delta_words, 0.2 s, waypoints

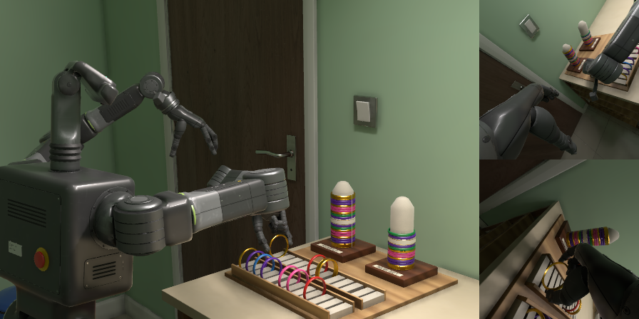R 82 624 1710, 32 84 -44, 81 0 59, 41, tips 15 8 124, 16 86 125, 6 44 67, -10 40 59, -21 40 54. L -146 397 1869, 0 100 0, -99 0 -10, 96, tips 15 12 123, 21 -106 124, 4 -106 125, -13 -107 122, -28 -104 102. Base. Camera 691, -1 22 98, 100 3 0

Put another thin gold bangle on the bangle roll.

R right 3 up 40 near 2 tipaway 5 cw 1 tipleft 2 close 15t501512499i501489499m500500497r500501498l500501498 L right 0 tipaway 0 B500500500
